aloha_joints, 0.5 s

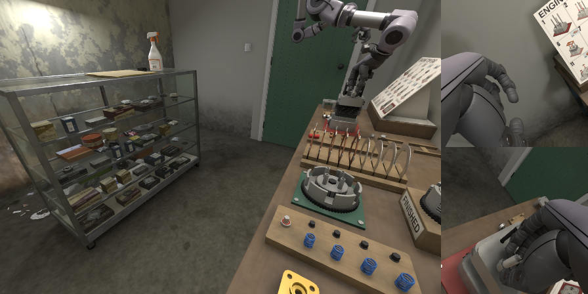R joints 28 18 49 45 -102 -128, 439 -362 1008, 2 0 -100, -45 89 -1, 20, tips 15 29 124, 22 64 125, 5 64 125, -11 40 66, -27 38 59. L joints -6 14 126 11 -83 9, 430 316 1197, 0 0 -100, -100 0 0, 10, tips 16 -29 108, 22 -64 110, 5 -44 74, -11 -40 66, -27 -38 59. Torso joints 772. Base. Camera 360 -1369 1143, -45 76 -46, 86 51 1
[-0.098, 0.251, 2.205, 0.186, -1.447, 0.151, 0.10, 0.016, -0.029, 0.108, 0.022, -0.064, 0.110, 0.005, -0.044, 0.074, -0.011, -0.040, 0.066, -0.027, -0.038, 0.059, 0.495, 0.307, 0.860, 0.777, -1.778, -2.242, 0.20, 0.015, 0.029, 0.124, 0.022, 0.064, 0.125, 0.005, 0.064, 0.125, -0.011, 0.040, 0.066, -0.027, 0.038, 0.059, 0.772, 0.000, 0.000, 0.000]

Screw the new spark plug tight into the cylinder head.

[-0.099, 0.256, 2.206, 0.191, -1.447, 0.154, 0.10, 0.015, -0.028, 0.108, 0.023, -0.063, 0.109, 0.005, -0.044, 0.074, -0.011, -0.040, 0.066, -0.027, -0.038, 0.059, 0.673, 0.187, 0.549, 0.374, -1.842, -2.795, 0.20, 0.015, 0.030, 0.124, 0.022, 0.064, 0.125, 0.005, 0.064, 0.125, -0.012, 0.040, 0.066, -0.027, 0.038, 0.059, 0.772, 0.000, 0.000, 0.000]
